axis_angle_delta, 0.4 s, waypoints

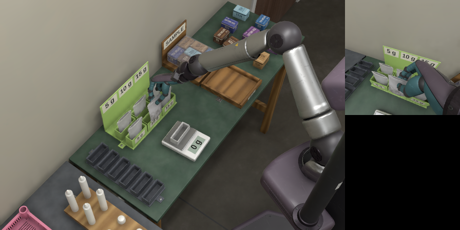R 621 300 160, -19 44 -88, 91 42 1, 5, tips 16 36 124, 23 56 125, 7 56 126, -10 41 58, -22 41 53. Base. Camera -320 757 1497, 51 -29 -81, -49 -87 0

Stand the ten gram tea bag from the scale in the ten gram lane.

position: 1.8 0.9 -0.1; rotation: 0.08 -0.38 -0.92 1.6; gripper: 0.0; thumb: -0.1 0.6 -0.1; index: -0.1 -0.3 -0.1; middle: 0.0 -0.3 -0.2; ring: 0.0 0.0 0.0; little: 0.0 0.1 -0.1
base: 0.0 0.0 0.0
